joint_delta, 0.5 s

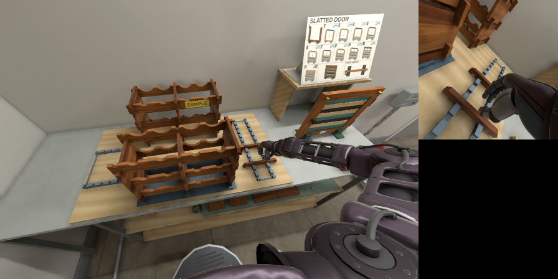R joints 54 72 -92 89 41 -23 53, 468 -391 908, 0 0 -100, 100 -3 0, 16, tips 13 25 104, 20 53 105, 5 54 105, -8 34 55, -18 33 50. Torso joints 806. Base. Head -15 49. Camera 125 -24 1524, 63 -17 -76, -26 -96 0

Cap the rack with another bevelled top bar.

R445458523429444526563501t500500500i500500500m500500499r500500500l500500500 B500500500 E500500
